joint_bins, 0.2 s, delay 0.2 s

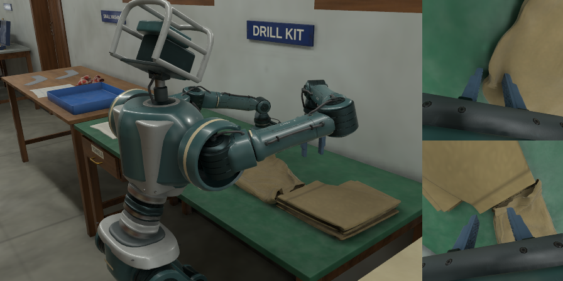R joints 107 30 -101 87 -75 89 -15, 503 -136 979, -1 0 -100, -94 34 1, 50. L joints 87 22 -105 43 99 -73 -70, 643 245 826, 8 -1 -100, -100 1 -8, 35. Torso joints 340. Base. Camera -523 -1006 1519, 54 76 -35, 81 -59 -4

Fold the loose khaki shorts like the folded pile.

128 128 128 128 128 128 128 117 129 130 128 132 127 128 130 47 128 128 128 128
